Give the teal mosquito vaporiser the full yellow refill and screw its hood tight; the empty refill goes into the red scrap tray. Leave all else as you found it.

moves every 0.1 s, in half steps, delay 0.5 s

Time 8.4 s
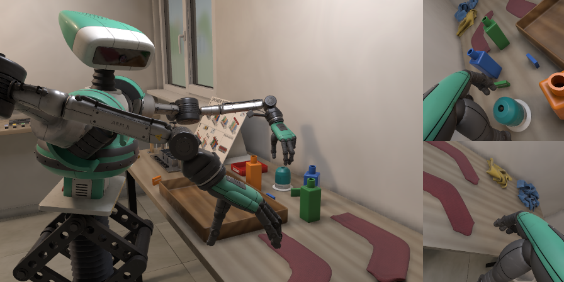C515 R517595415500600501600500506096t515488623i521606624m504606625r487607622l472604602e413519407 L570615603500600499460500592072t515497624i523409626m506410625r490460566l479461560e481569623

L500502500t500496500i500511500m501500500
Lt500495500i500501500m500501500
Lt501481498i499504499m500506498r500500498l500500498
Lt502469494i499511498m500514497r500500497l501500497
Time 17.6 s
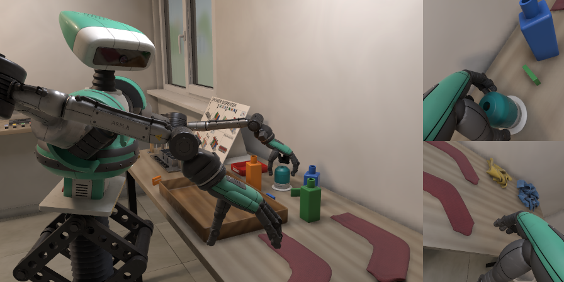C515 R517595415500600501600500506096t515488623i521606624m504606625r487607622l472604602e413519407 L571627601499600501401499513069t515495624i524412625m507411625r490460564l478461558e467585630

L498500499498552499500t500489500i500511500m500510500
Lt500487500i500513500m500512500
Lt500498500i500501500m499500500
Lt501489499i499504500m499502499r500500499l500500499
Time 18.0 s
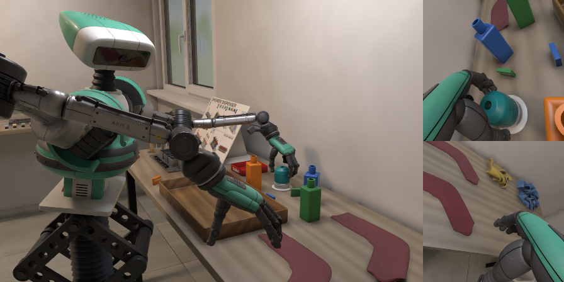C515 R517595415500600501600500506096t515488623i521606624m504606625r487607622l472604602e413519407 L571627602499600500434499575069t515495624i524412625m507411625r490460566l479461559e473581627

Lt502476496i499510499m499508498r500500497l500500497
Lt503468493i499516498m500515497
Li499517498r500500497l501500497
L500502500t502467492i498520497m500517496r500500497l501499498
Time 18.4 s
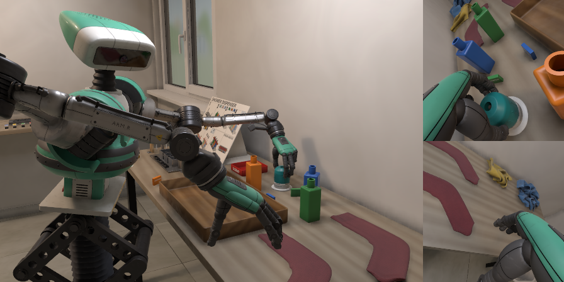C515 R517596415500600501600500506096t515488623i521606624m504606625r487607622l472604602e413519407 L571627602500600500460500592055t515489624i524420625m507419625r490460566l479461559e482577618

L500504500l501499498
L500508500500488500500r500500497l500500498
L502514501500456500500t503467492l500500498
L500522500502424501500t503466492r500499497l500500498
